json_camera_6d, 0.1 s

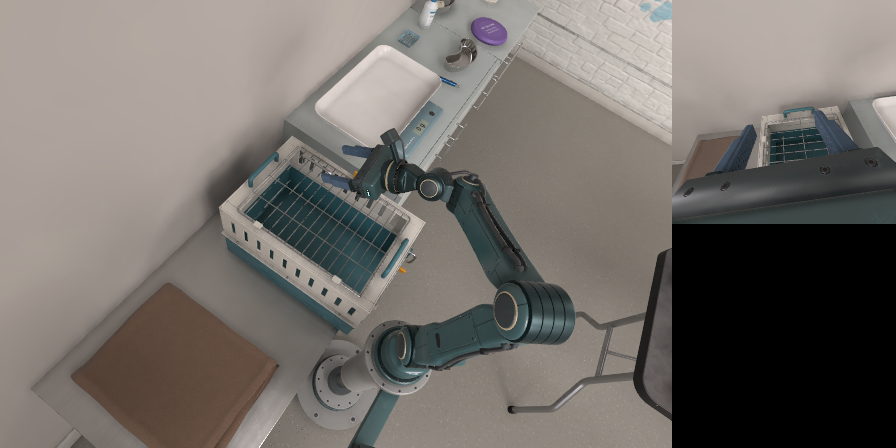R 4 -130 795, -82 -26 51, 50 -75 43, 79. Camera 1219, 17 -45 -87
{"arm": {"position": [0.004, -0.130, 0.795], "rotation": [-0.271, -0.612, -0.743, 0.502, -0.749, 0.433], "gripper": 0.079}}

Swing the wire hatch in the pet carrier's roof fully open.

{"arm": {"position": [0.002, -0.142, 0.857], "rotation": [-0.322, -0.609, -0.725, 0.519, -0.754, 0.403], "gripper": 0.070}}
